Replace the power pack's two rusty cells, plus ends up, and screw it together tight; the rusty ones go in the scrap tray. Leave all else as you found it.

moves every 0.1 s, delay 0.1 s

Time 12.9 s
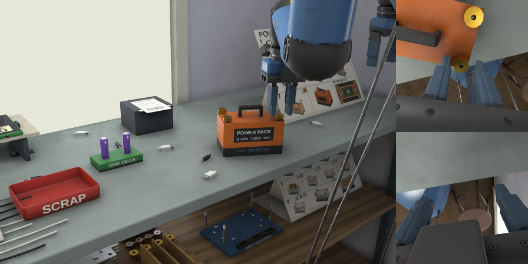C521 R635561546500600500579500561094e631527470 L550581485500600500598500518032e546527405

hold
hold
L500499499500500500480
hold
L500500500
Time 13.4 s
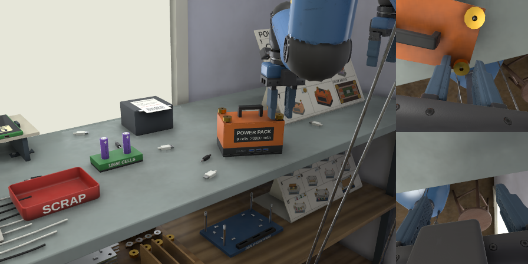C521 R635561546500600500579500561094e631527470 L550582484500600500598500518030e546527405

hold
hold
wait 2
L500501500
L500502500500496499500
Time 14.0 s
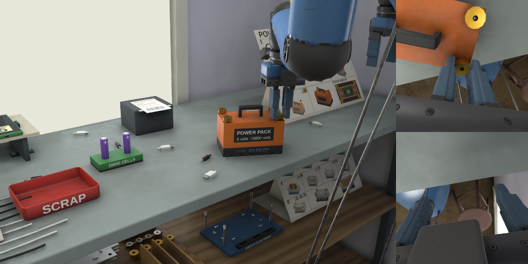C521 R635561546500600500579500561094e631527470 L550582484500600500598500518021e546527405

L500503500500475500500
L500503501500453500500
L499503501500444500500
L499503500500441500500
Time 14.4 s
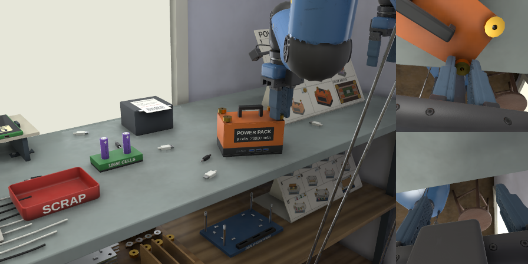C521 R635561546500600500579500561094e631527470 L550582484500600500572500569021e546527405

L499503500500441500500
L499503500500441500500
L499503500500441500500
L499503500500441501500
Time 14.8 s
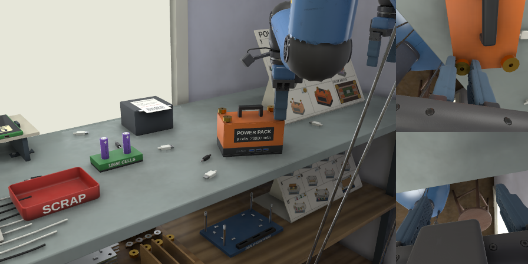C521 R635561546500600500579500561094e631527470 L550582485500600500490500600021e546527405

L499503500500441501500
L499503500500441500500
L499503500500441500500
L499503499500441500500
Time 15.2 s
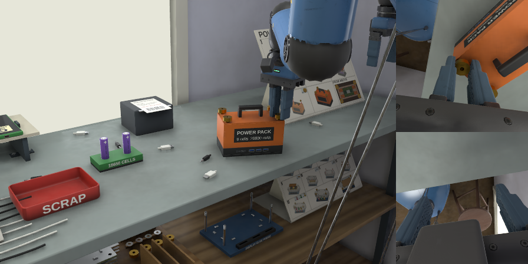C521 R635561546500600500579500561094e631527470 L550582485500600500416500555021e546527405

L499503499500441500500
L499503499500441500500
L500502499500441500500
L500502499500441500500
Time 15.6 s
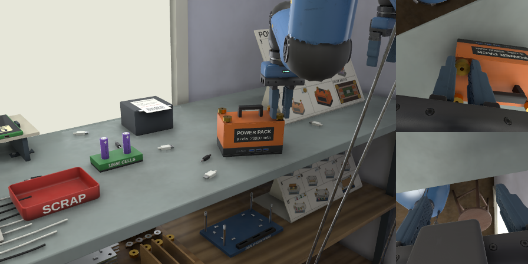C521 R635561546500600500579500561094e631527470 L550582485500600500405500469021e546527405

L500502499500441500500
L500503499500441500500
L500503499500441500500
L500502499500441500500
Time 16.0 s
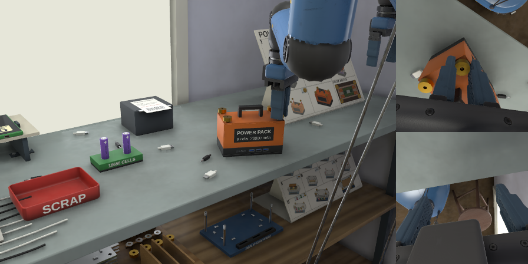C521 R635561546500600500579500561094e631527470 L550582485500600500465500406021e546527405

L500503500500441500500
L500503500500441500500
L500503500500441500500
L500503500500441500500
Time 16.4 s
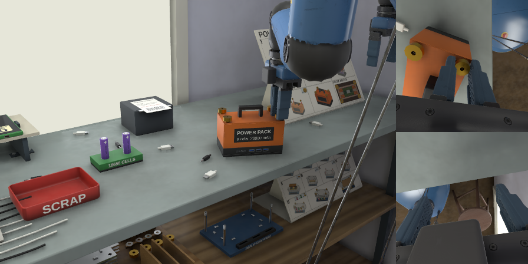C521 R635561546500600500579500561094e631527470 L550582484500600500552500414021e546527405

L500503500500441500500
L500503500500446500500
L500503500500466500500
L500503500500488500500
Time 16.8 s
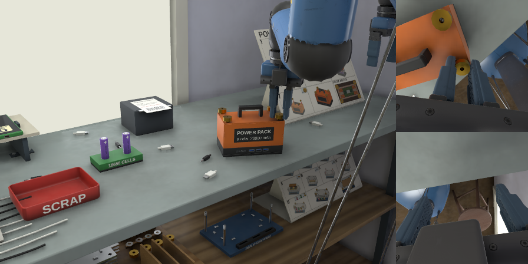C521 R635561546500600500579500561094e631527470 L550582484500600500596500471021e546527405

hold
hold
L500503500500499500510
L500503500500499500509
L500503500500500500500
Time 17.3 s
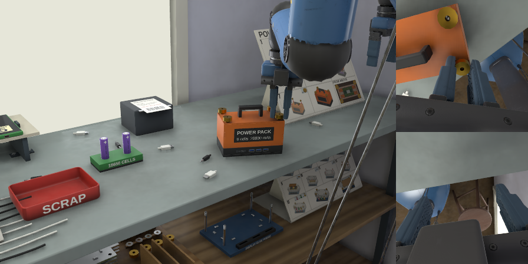C521 R635561546500600500579500561094e631527470 L550582484500600500596500473022e546527405

hold
L500499500500514500500
L500499500500537500500
L500500500500553500500
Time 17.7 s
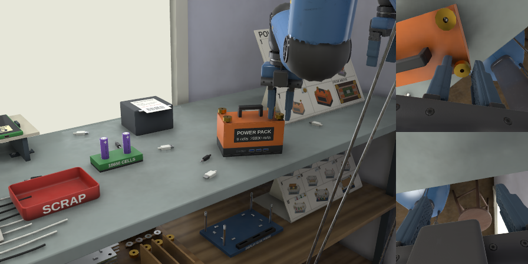C521 R635561547500600500579500561094e631527470 L550582484500600500590500457030e546527405

L500500500500557500500
L500500500500558500500
L500500500500558499500
L500500500500558499500
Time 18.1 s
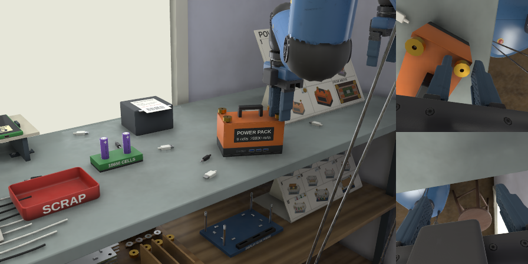C521 R635561546500600500579500561094e631527470 L550582484500600500524500403030e546527405

L500500500500558500500
L500500500500558500500
L500499500500558500500
L500499500500558500500
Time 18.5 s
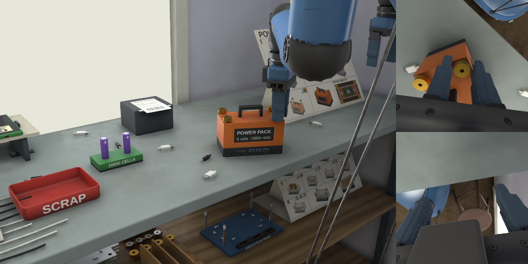C521 R635561546500600500579500561094e631527470 L550582485500600500440500420030e546527405

L500500500500558500500
L500500500500558500500
L500500500500558500500
L500500499500558500500
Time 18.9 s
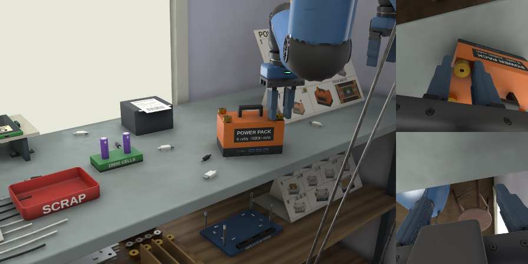C521 R635561546500600500579500561094e631527470 L550582485500600500400500498030e546527405

L500500499500558500500
L500500500500558500500
L500500500500558500500
L500500500500558500500
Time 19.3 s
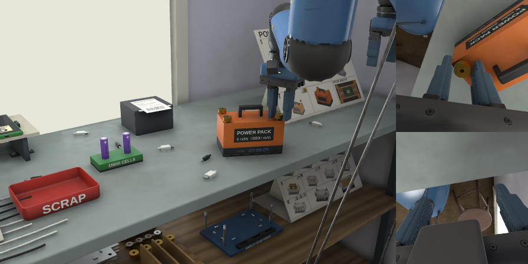C521 R635561546500600500579500561094e631527470 L550582484500600500436500577030e546527405

L500500500500558500500
L500499500500558500500
L500499500500558500500
L500500500500558500500
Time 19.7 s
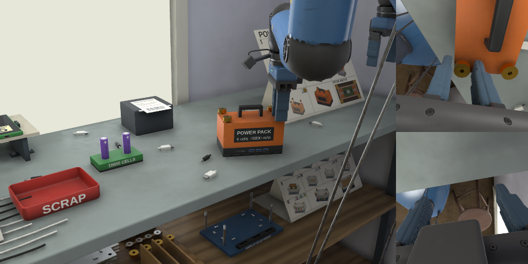C521 R635561546500600500579500561094e631527470 L550582485500600500520500598030e546527405

L500500500500558500500
L500500500500558500500
L500500500500558500500
L500500499500545500500
